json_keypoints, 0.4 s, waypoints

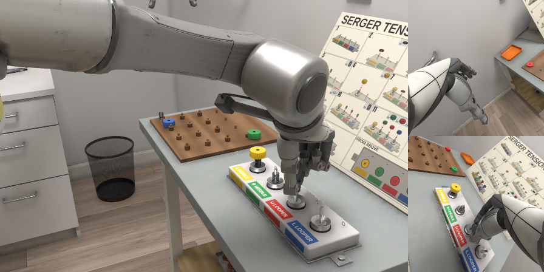R 643 -390 878, 0 0 -100, 72 69 0, 0, tips 18 38 122, 19 62 124, 7 48 70, -11 46 62. L 584 338 1087, 0 0 -100, -100 0 0, 104, tips 9 10 133, 25 -112 135, 6 -113 135, -11 -113 131. Base. Camera 381 -900 1222, 20 89 -41, 97 -24 -4
{"right": {"points": [643.3, -391.0, 998.5, 636.1, -397.5, 878.4, 650.7, -383.4, 878.5], "thumb": [17.7, 38.4, 122.3], "index": [18.9, 62.2, 124.0], "middle": [7.4, 47.8, 69.6], "ring": [-10.8, 45.6, 61.9]}, "left": {"points": [584.0, 338.1, 1207.0, 521.9, 337.9, 1087.2, 645.6, 338.0, 1086.9], "thumb": [8.8, 10.0, 133.1], "index": [24.9, -112.4, 134.9], "middle": [6.5, -112.6, 135.3], "ring": [-11.3, -113.3, 131.3]}, "base": [0.0, 0.0, 0.000]}

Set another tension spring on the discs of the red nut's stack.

{"right": {"points": [643.6, -390.9, 980.3, 636.6, -397.3, 860.3, 651.0, -383.4, 860.4], "thumb": [17.6, 42.9, 121.0], "index": [19.2, 57.5, 121.8], "middle": [7.4, 47.8, 69.5]}, "left": {"points": [584.0, 338.0, 1207.1, 521.9, 337.7, 1087.2, 645.6, 337.8, 1087.0]}, "base": [0.1, -0.1, 0.000]}
